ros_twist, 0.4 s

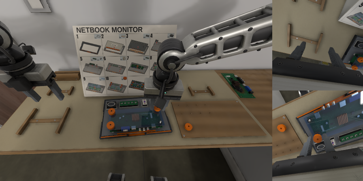R 354 -60 919, 0 0 -100, 1 100 0, 32. L 338 326 964, 0 0 -100, 15 -99 0, 70. Base. Head 4 47. Camera 119 5 1255, 68 4 -73, 7 -100 0

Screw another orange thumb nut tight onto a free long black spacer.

right_twist: {linear: {x: 0.000, y: -0.001, z: -0.001}, angular: {x: 0.00, y: 0.00, z: 2.09}}
right_gripper: {position: 0.032}
left_twist: {linear: {x: 0.000, y: 0.000, z: 0.000}, angular: {x: 0.00, y: 0.00, z: 0.00}}
left_gripper: {position: 0.070}
cmd_vel: {linear: {x: 0.000, y: 0.000}, angular: {z: 0.000}}
head: {pan: 0.00, tilt: 0.00}
